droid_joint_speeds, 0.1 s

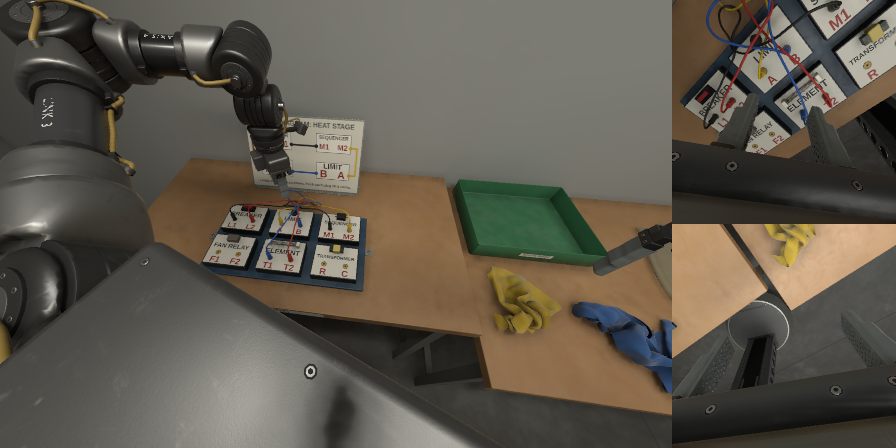R joints -40 139 56 122 -73 31 165, 436 -306 339, 0 0 -100, 0 -100 0, 110. L joints 117 55 -111 123 -83 13 -58, 433 366 233, 0 1 -100, -56 -83 -1, 50. Torso joints 803. Base. Head 28 53. Camera 116 32 641, 54 29 -79, 47 -88 0

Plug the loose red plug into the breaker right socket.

[0.00, -0.04, -0.02, 0.00, -0.01, -0.01, -0.05, 0.00, 0.00, -0.06, 0.02, 0.00, 0.00, 0.01, 0.06, 0.55, 0.000, 0.000, 0.000, 0.00, 0.00, 0.00]
